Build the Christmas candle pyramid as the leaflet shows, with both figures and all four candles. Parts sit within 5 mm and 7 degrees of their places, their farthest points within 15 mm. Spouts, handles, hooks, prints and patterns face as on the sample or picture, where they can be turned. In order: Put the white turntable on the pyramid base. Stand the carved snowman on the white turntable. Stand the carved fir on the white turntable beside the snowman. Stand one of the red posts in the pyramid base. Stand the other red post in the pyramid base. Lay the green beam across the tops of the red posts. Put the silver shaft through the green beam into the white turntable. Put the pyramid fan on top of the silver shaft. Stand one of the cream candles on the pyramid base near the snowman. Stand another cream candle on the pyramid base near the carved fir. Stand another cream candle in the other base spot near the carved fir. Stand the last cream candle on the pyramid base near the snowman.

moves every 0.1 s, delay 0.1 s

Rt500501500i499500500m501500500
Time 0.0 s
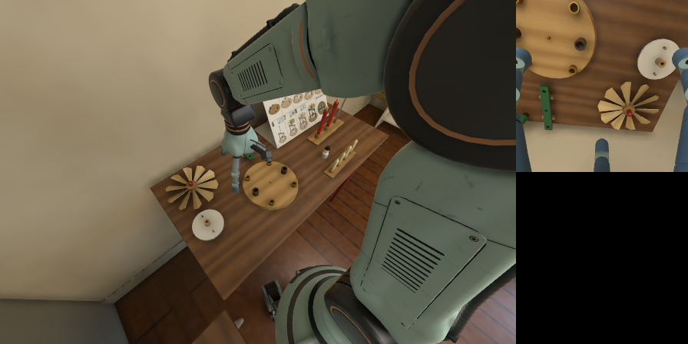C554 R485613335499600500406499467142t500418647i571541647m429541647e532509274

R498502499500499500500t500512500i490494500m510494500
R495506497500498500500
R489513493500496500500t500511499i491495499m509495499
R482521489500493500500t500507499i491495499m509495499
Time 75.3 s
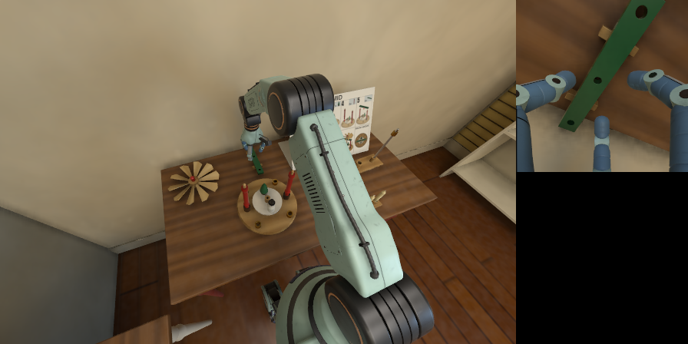C554 R490668395500600499405500468060t500462646i532519647m467519646e516558328

R499518500
R500511500
R500506500
R500502500
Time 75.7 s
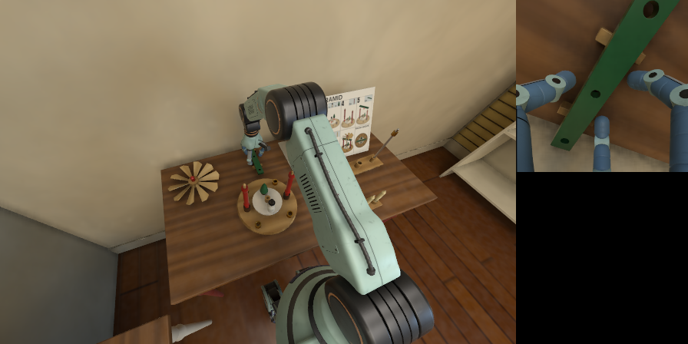C554 R490674395500600499405500468060t500462646i532519647m467519646e516561329

hold
hold
Rt500505500i496498500m504498500
R501499499
Ri496498500
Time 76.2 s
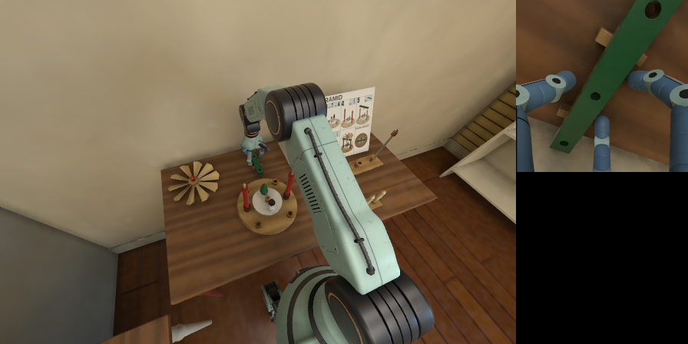C554 R490674395500600499405500468056t500464646i531518647m469518646e516561329

Rt500504500i496497500m504498500
Rt500504500i496497500m504498500
Rt500504500i496497500
Rt500504500i496498500m504498500
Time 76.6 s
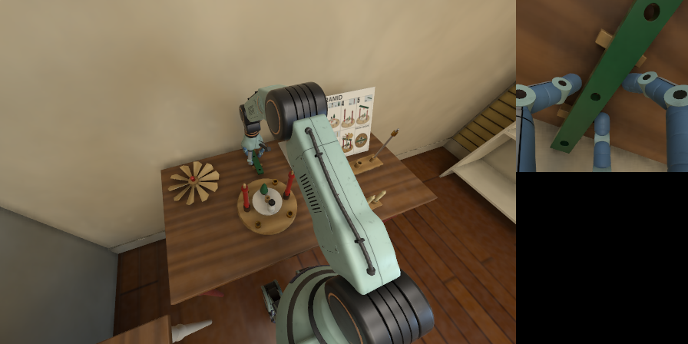C554 R491674395500600499405500468045t500469646i526515647m473516646e516561329

Rt500504500i495498500m503498500
Rt500504500i495498500m503498500
Rt500499500i500499500m504498500
Ri501500500m504497500
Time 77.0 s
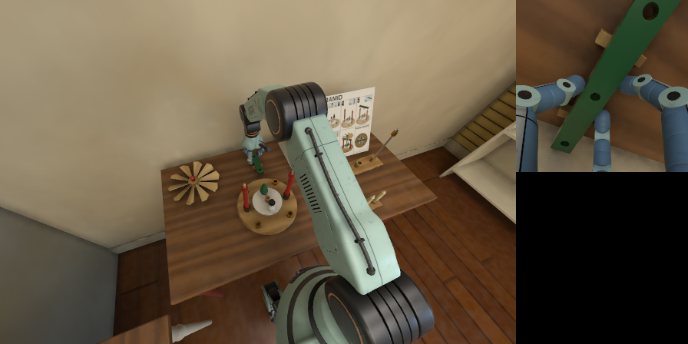C554 R491674395500600499405500468038t500472647i522514647m476514646e516561329

Rm504497500
Rm504497500
Rm504497500
Rm504497500
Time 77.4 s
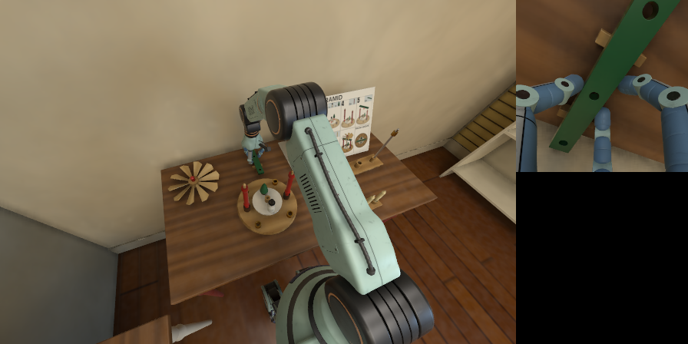C554 R491674395500600499405500468037t500470647i523514647m480512647e516561329

Rt500503499i496497498m503498498
R500497500t500507498i492495497m506496497
R500493500t500509497i490494496m507494496
R500486500t500509497i493495497
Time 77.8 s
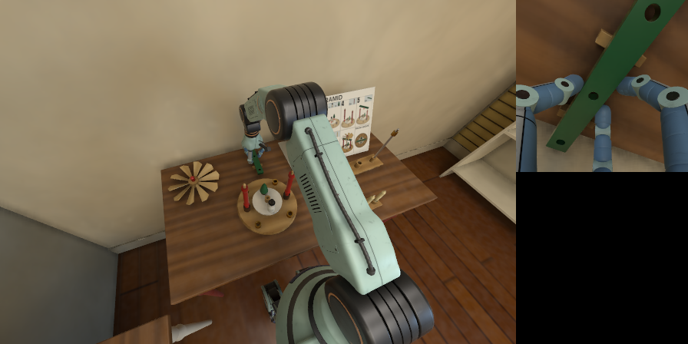C554 R491673395500600499405500468031t500471646i519512645m484511646e516560328

R500481500t500510497i496496498m505493497
R500483500i499496499
R500488500t500509497i499495499m503493497
hold
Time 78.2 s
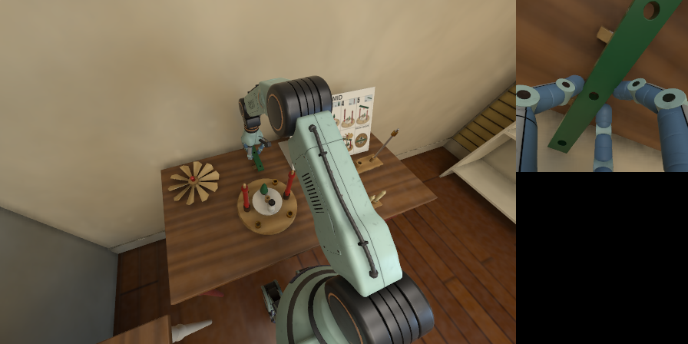C554 R491666395500600499405500468028t500472646i516511644m485511645e517556327

R500498500
Ri499495499m502492498
hold
R500499500
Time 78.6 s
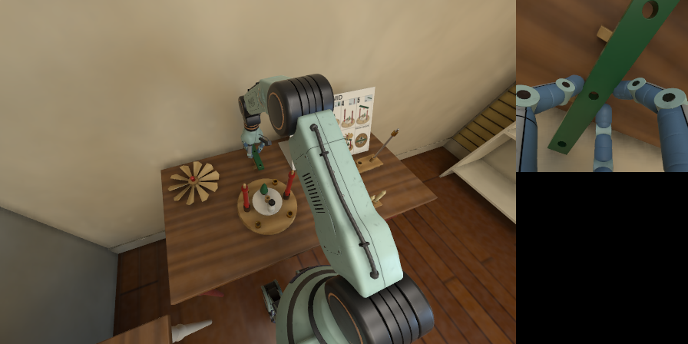C554 R491665395500600499405499468028t500471646i516511645m485510645e517556327

R501496497500503499500i500494499m501492498
R502491493500506499500
R503484486499510500500
R505479481498514500500i501495500
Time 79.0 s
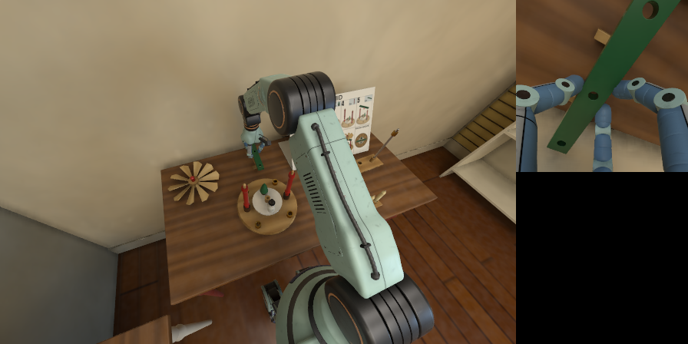C554 R491662392500600499403500474029t500471646i516510645m485510645e517551324

R506476478498517499500
R506476477498518499500
R505477478498518499500
R504478479497519499500
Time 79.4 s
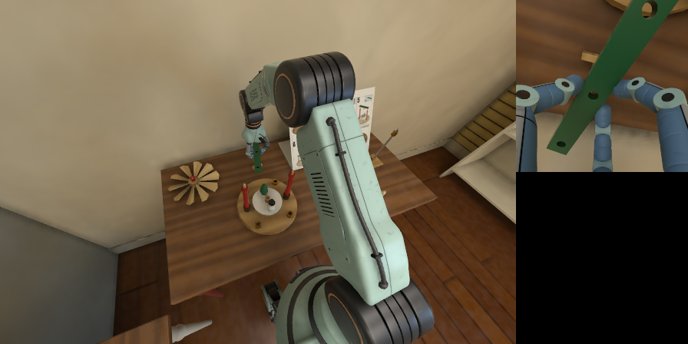C554 R494652383500600497400500499029t500471646i517510645m485510645e520540317

R503478480497519498500
R503478480498519498500
R502478481498518498500
R502478482498518498500
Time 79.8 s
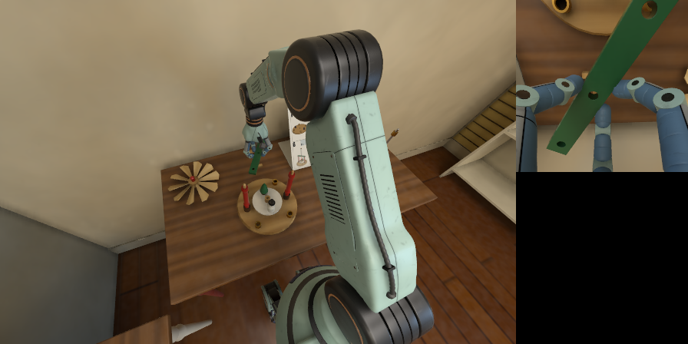C554 R495641373501600493405503531029t500471646i517510645m485510645e522531310

R502478482498519498500
R501479481498518498500
R501480480498518498500
R503481479497518498500
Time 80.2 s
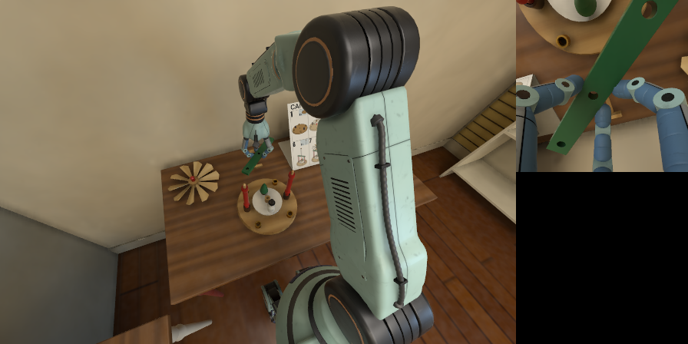C554 R496633365501600491416506554029t500471646i517510645m485510645e524524302

R505482478498519498500
R506483477498519498500
R507484475498518497500
R509485474498518497500
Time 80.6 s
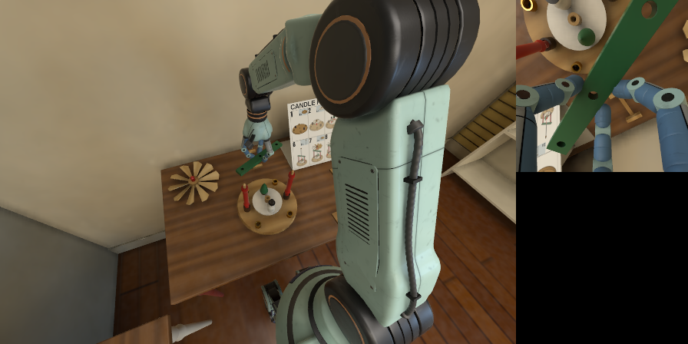C554 R498625355501599487435510575029t500471646i517510645m485510645e528518293

R510486472498518497500
R511487472497518497500
R510489474498516497500
R509491477498513498500
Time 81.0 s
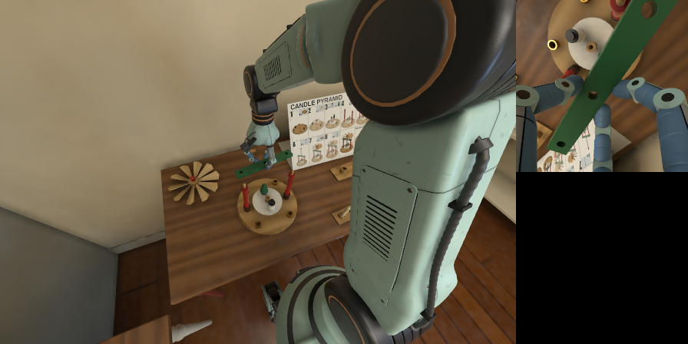C554 R502619343502599484458515590029t500471646i517510645m485510645e532512283

R507495483499509499500
R505498490499505499500
R502500496499502499500
R500500499
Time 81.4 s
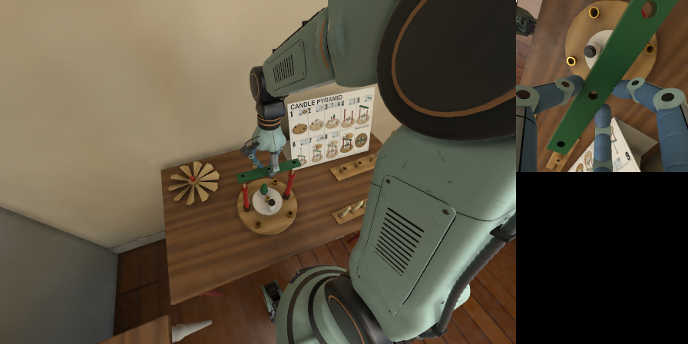C554 R505617336501598483470517594029t500471646i517510645m485510645e534510279

hold
hold
R500500501503500501500
R500501501506500502500
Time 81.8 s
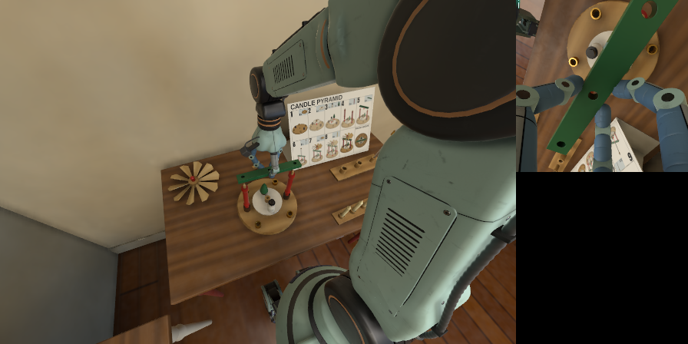C554 R505617336501599484470515594029t500471646i517510645m485510645e534510278

R500502500509500504500
R500502500510499504500
R500502500508499503500
R500502501505500502500
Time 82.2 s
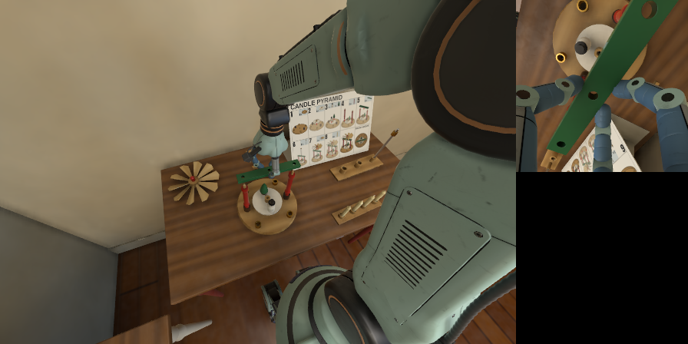C554 R505618337496600497469502595029t500471646i517510645m485510645e537508273

hold
hold
hold
R500507499501500500500
R500513499
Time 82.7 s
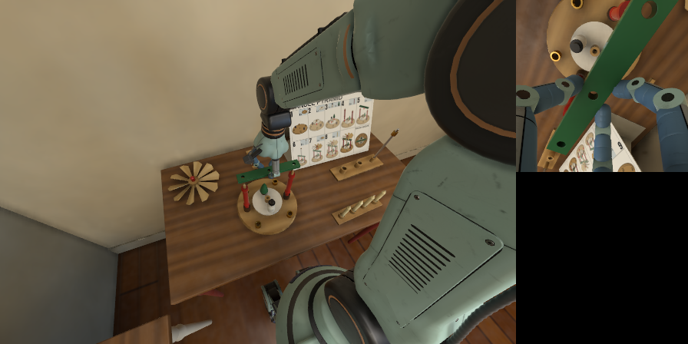C554 R505619337495600499469499595029t500471646i517510645m485510645e537508272

R500513500
R500510500
R500509500
R500508500
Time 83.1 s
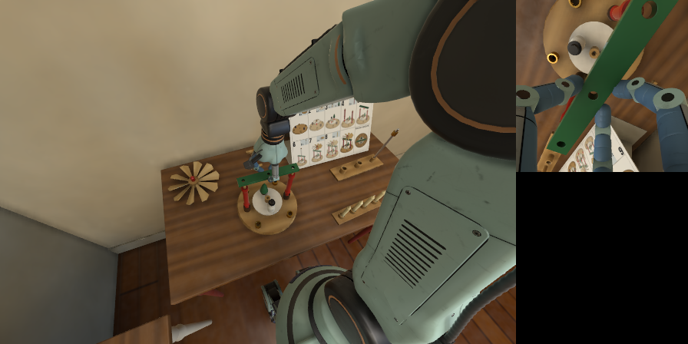C554 R505624337495600500469499595029t500471646i517510645m485510645e536509275

R500510499
R500511498
R500509499
R500504500i495496497m506495497
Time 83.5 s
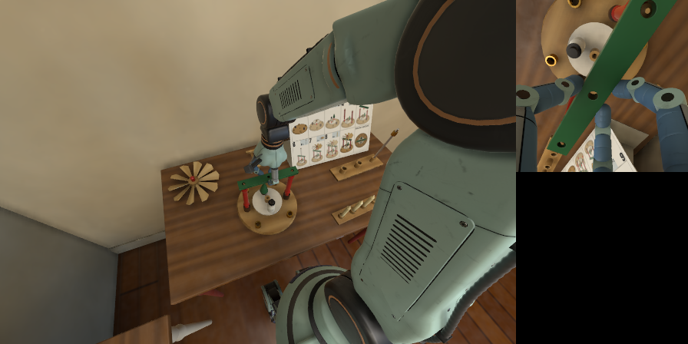C554 R505628336495600500469499595029t500471646i517510645m485510645e535509277

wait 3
Rt500504499i499498499m501497499
Rt500499500i501500500m499500500
Rt500498500i503501500m497501500
Rt500496500i504502501m495502501
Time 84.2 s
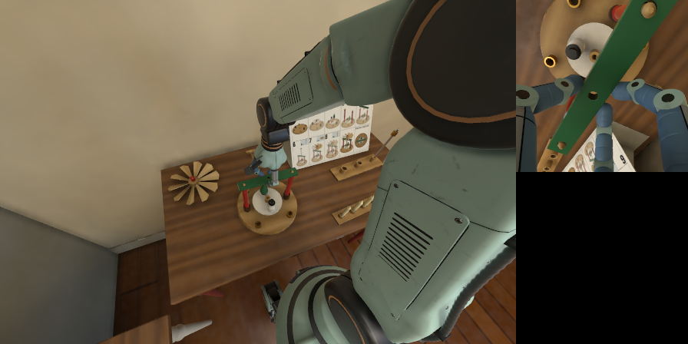C554 R505629337495600500469499595029t500469647i516511644m487511645e535510277

Rt500492500i512506501m485507501
Rt500492500i512506502m485506501
Rt500498500i510504501
Rt500502500m494502501
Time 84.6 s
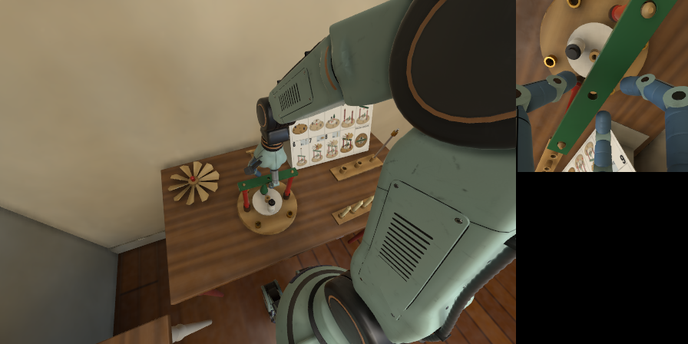C554 R505629337495600500469499595053t500462647i527517646m472517646e535510277

Ri503501501
R500499500t500502500
R500496500
R500493500
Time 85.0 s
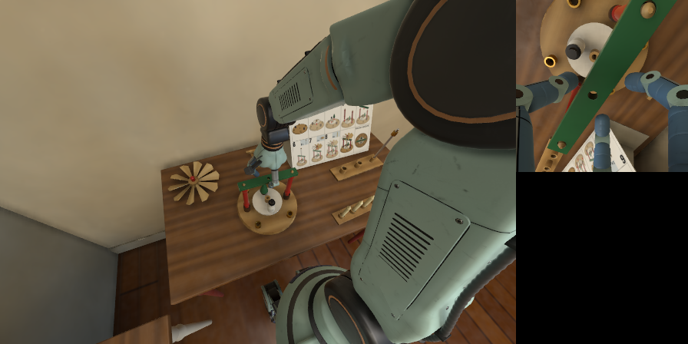C554 R505628337495600500469499595054t500465647i530518647m470518647e535509276

R499492498500500498500
R496491496500501496500
R492493491500501496500
R487497483500501498500
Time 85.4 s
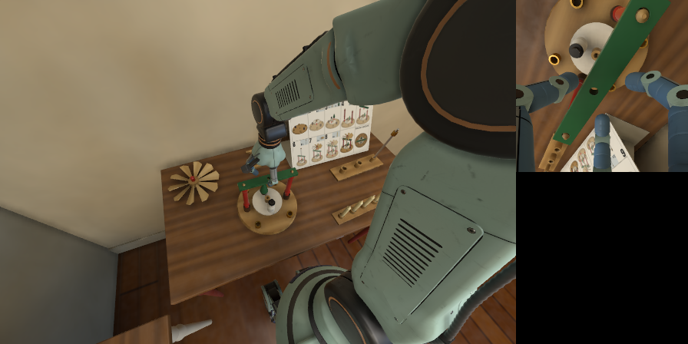C554 R503625334500600500470500595054t500465647i530518647m470518647e535509274

R486500480
R488503483500500500500
R492506489
R496509496
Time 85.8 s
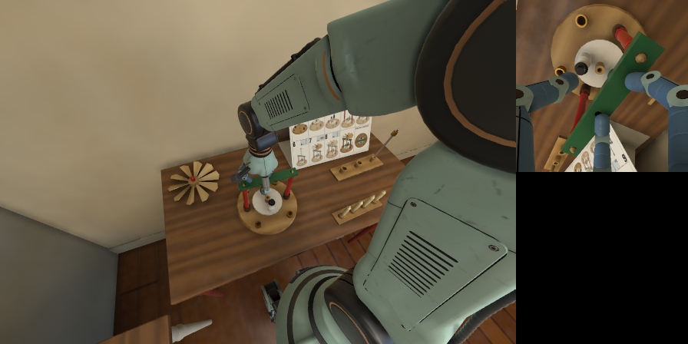C554 R498626328500600501470500595053t500465647i528518646m470518647e535508271

R499511499i503499501
R501513499i505500502
R501513499i505501502
R500512499i506502503
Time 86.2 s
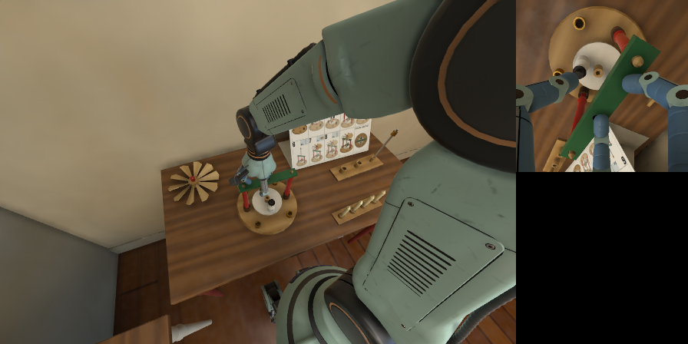C554 R497627328499600502470498595052t500465647i527516645m470517645e534508272

R500508499i506502503
R500502499i507503503m500502502
R504497500m499502502
R511494503i507502503m499501502
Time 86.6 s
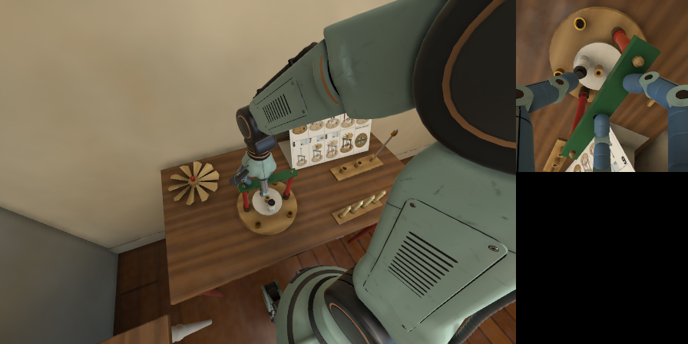C554 R499626328500600500470500595056t500465647i532518647m469518647e535508271

R523494507i503501501m500500501
R538497512i498499500m501499500
R540500512i496499499
R528503509m500499499
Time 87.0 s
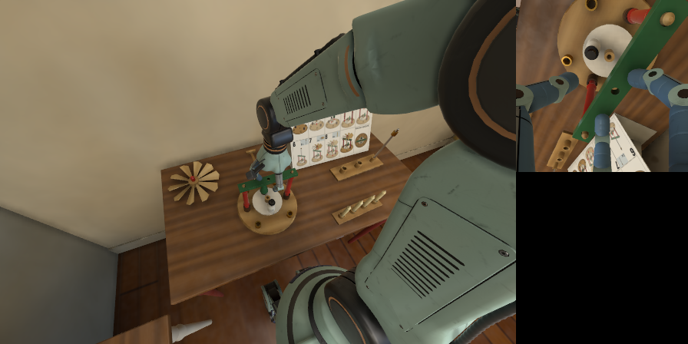C554 R512625332500600500470500595056t500465647i532518648m470518647e538507270

R515507505
R505509501i499500499
R501509500
R501512499
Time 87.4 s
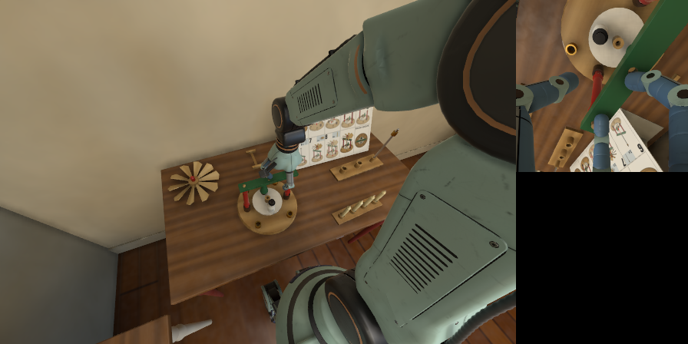C554 R516627333500600501470499595054t500465647i531517646m469517646e538507271

R501512499
R500512499m501501502
Ri499501502
Ri499502503m501502503
hold
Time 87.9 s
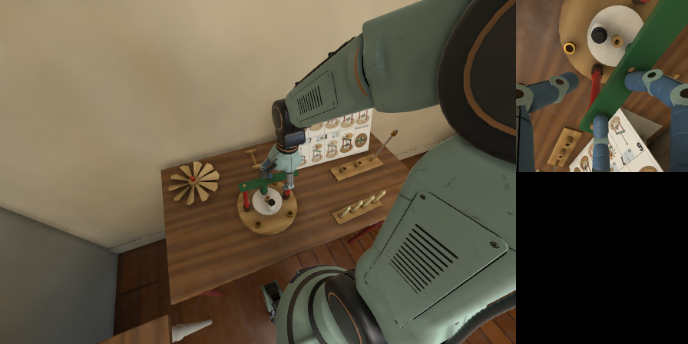C554 R516627334499600502470498595054t500465647i531517645m469516645e538507271

R500509499i499502504m501503503
R500504499
R500501499
R500499500i500502502
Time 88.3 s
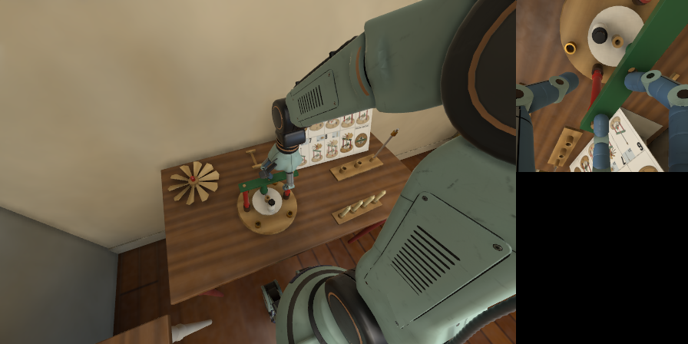C554 R516626333499600502470498595054t500465647i530518647m469517647e539507270

R501496501
R504492502m500499499
R510490506500499500500i500499499
R519489510500498500500i500498498
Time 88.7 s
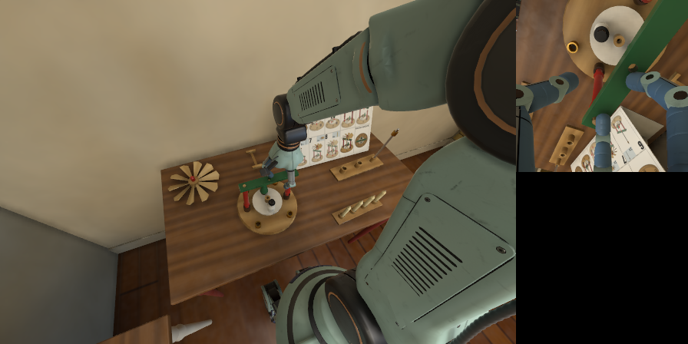C554 R518624334500600500470500595055t500465647i530519649m470518648e539507269

R529489516500498500500
R539491520500497500500
R544493523500496499500
R546495524500496499500
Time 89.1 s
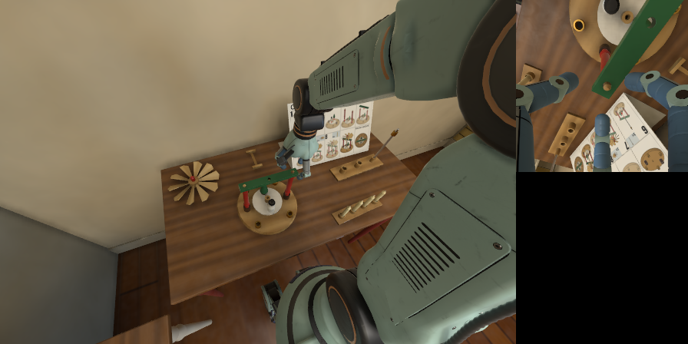C554 R532619341499600500466499594054t500465647i530517647m470518647e541507271

R546496525500496499500
R546497524500496499500
R546498524500496499500
R546499523500496499500
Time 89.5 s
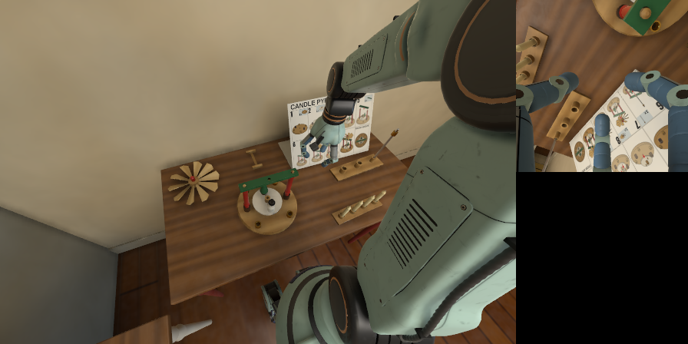C554 R552617352500600500460500592054t500465647i530517647m470518647e545510280

R546500524500496499500
R546501524500496500500
R546501523500496500500
R547501522501495499500
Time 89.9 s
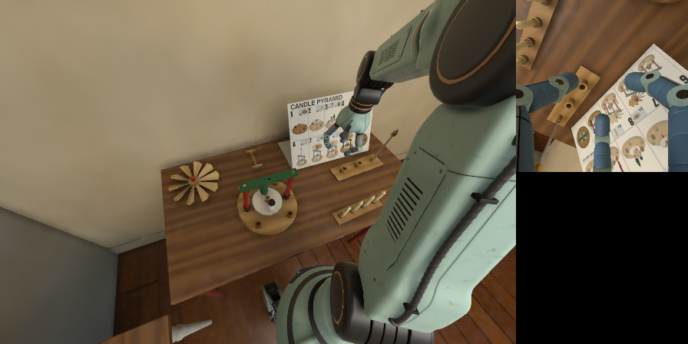C554 R572617362499600499454500589054t500465647i530517647m470518647e552514290

R547501522501495499500
R546501522500496499500
R546501522500496499500
R547501522501496499500
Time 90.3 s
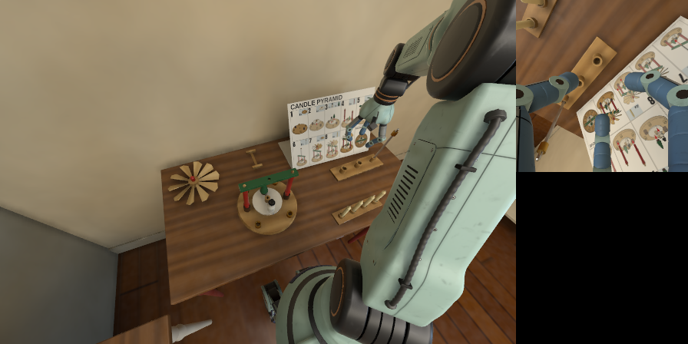C554 R593617372500600500448500586054t500465647i530517647m470518647e562522301

R548500521501496499500
R548500521500497500500
R547500521500497500500
R546500521501497499500
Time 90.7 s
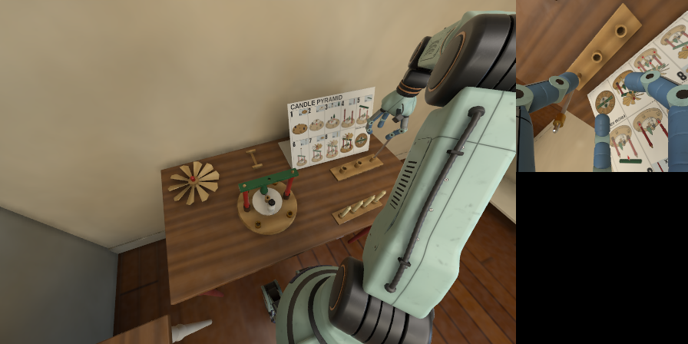C554 R614617381499600499443500582054t500465647i530517647m470518647e574533310

R542500519501497499500
R536500517
R526501513
R517501507
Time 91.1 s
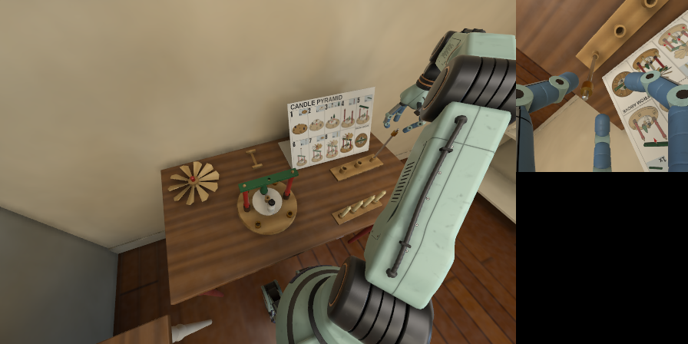C554 R631617389500600500441500580054t500465647i530517647m470518647e585548317

R508501503
R503500502
hold
R500500500
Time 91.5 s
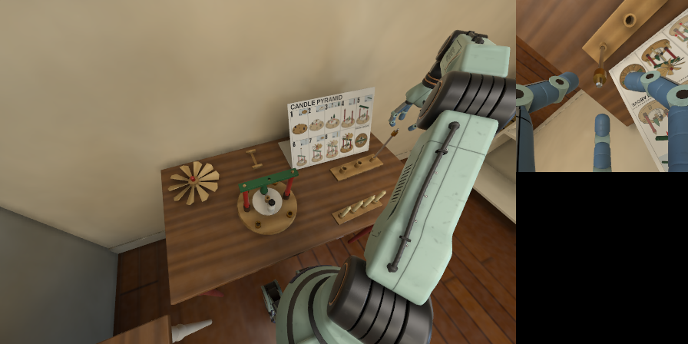C554 R635617391500600500441500580054t500465647i530517647m470518647e587550318

hold
R501502500500499500500t500505500i495497500m505497500
R502506501
R502513501t500505500m505497500
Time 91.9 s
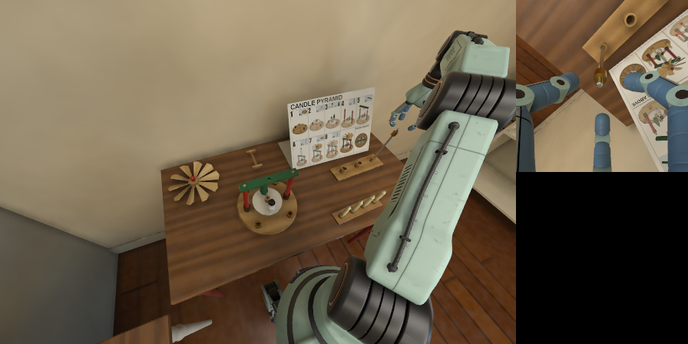C554 R635618391500600500440500580047t500468647i527516647m473516647e587551319

R502521501499500500500t500505500i495497500m505497500
R501524501t500505500m504497500
R500522500t500510497i488493495m512492495
R499516500t500501499i498499499m502498499
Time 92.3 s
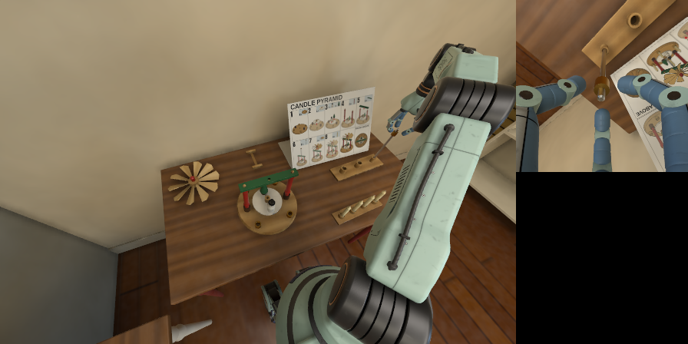C554 R636628391500600499440501580033t500475646i521512646m479512646e588554320

R499511500t500500501i501500500m499500500
R500506500i504502502
R500502500t500499501
Ri501501501m499501501
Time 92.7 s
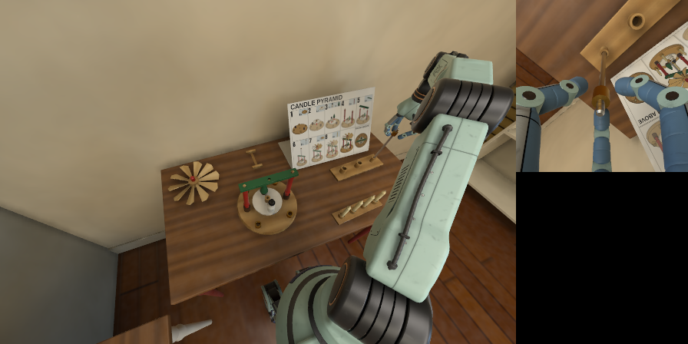C554 R636631391500600499440501580034t500475647i521512646m479512646e588554320

R500500500
hold
R500499500t500505500i496498500m505498500
R500497499m505497500
R500497499t500505500i496497500m505497500
R500499499t500505500i496497500m505497500
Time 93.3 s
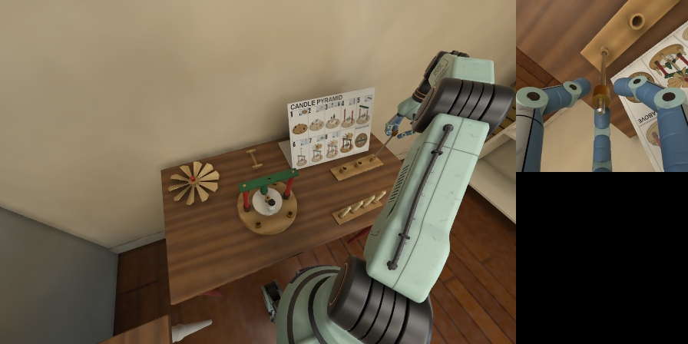C554 R636630391500600499440501580025t500480647i518511647m483510647e588554320

Rt500505500i496497500m505497500
Rt500505500i495498500m505497500
Rt500505500i495498500m505497500
Rt500505500i495498500m503498500
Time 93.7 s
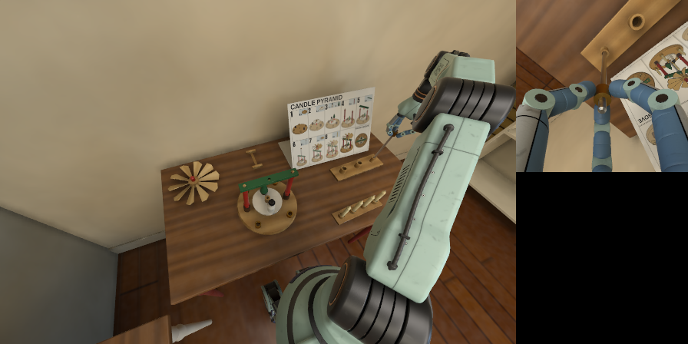C554 R636630391500600499440501580016t500485647i514508647m487508648e587554320

Rt500505498i494496497m507496496
Rt500509495i488493493m513492492
Rt500513492i483490489m518490488
hold
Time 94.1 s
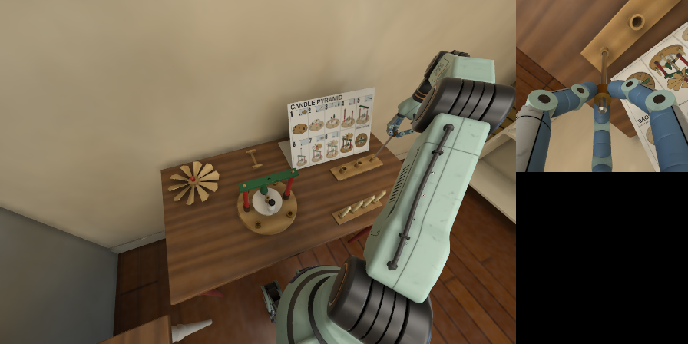C554 R636630390500600499440501580012t500486646i513507647m488507647e587554320

Ri484491490
Rt500512494m516491490
R500497500
R500494500
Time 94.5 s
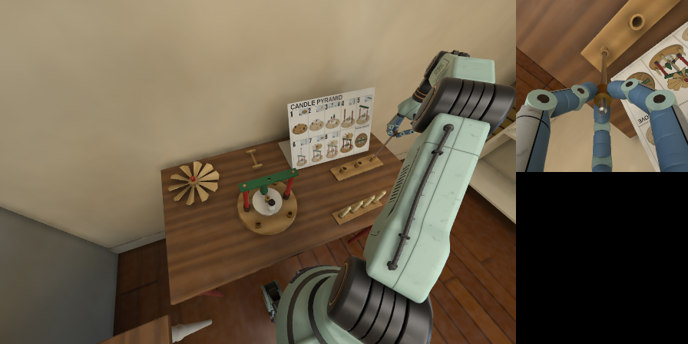C554 R636630390500600499440501580012t500486646i513507646m488507647e587553320

R500487500
R500477500
R500475500
R500481500
